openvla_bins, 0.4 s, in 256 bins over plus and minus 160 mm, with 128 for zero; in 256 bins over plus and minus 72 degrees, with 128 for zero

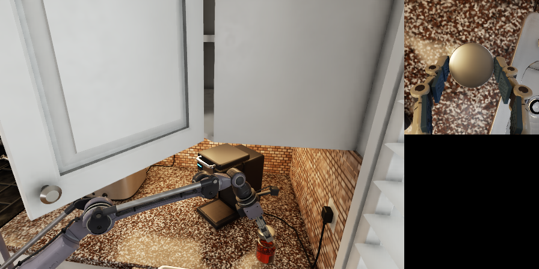R 213 321 821, 47 80 36, 9 37 -93, 58. Camera 731, -1 -93 -37

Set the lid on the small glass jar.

131 136 132 128 129 128 117
